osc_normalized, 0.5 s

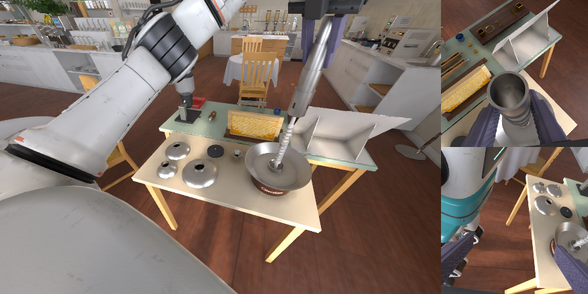R 259 -244 438, 2 74 -67, 96 17 22, 128. L 642 80 517, 53 -14 -84, -26 -96 -1, 44. Base. Head 34 42. Camera 140 46 602, 62 41 -67, 56 -83 0

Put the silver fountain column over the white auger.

[0.000, 0.000, 0.000, 0.000, 0.000, 0.000, -1.00, 0.000, -0.003, -0.409, 0.000, 0.000, 0.000, 0.48, 0.000, 0.000, 0.000, 0.000, 0.000]
